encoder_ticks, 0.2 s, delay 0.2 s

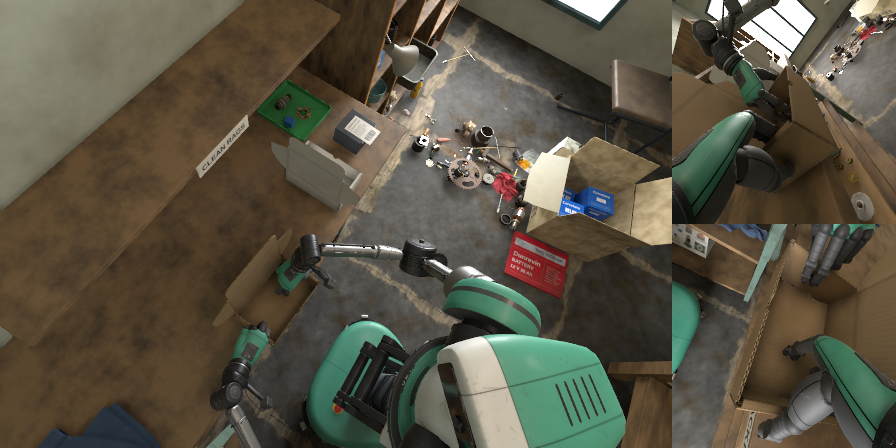R joints 37 25 -36 96 50 -90 -33, 468 -110 836, -8 -29 -95, 30 90 -30, 96, tips 16 -7 123, 23 103 125, 6 105 125, -10 40 66, -21 39 59. L joints 24 35 -27 97 85 -62 -77, 479 87 846, 28 -30 -91, 3 95 -31, 5, tips 15 -38 124, 23 -57 124, 7 -58 126, -10 -43 56, -22 -42 51. Torso joints 277. Base. Camera 356 120 1965, 9 -38 -92, -85 -52 13
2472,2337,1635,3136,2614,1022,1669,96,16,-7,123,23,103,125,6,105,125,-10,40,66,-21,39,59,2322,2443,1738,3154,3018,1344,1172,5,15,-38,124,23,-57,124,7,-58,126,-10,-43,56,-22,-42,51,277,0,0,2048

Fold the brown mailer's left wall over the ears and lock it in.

2481,2327,1617,3109,2602,1011,1668,96,15,-11,124,23,105,125,6,116,125,-10,40,66,-21,40,59,2472,2405,1636,3064,2945,1198,1317,0,16,-51,119,24,-56,125,6,-47,120,-11,-43,56,-21,-42,51,277,0,0,2048
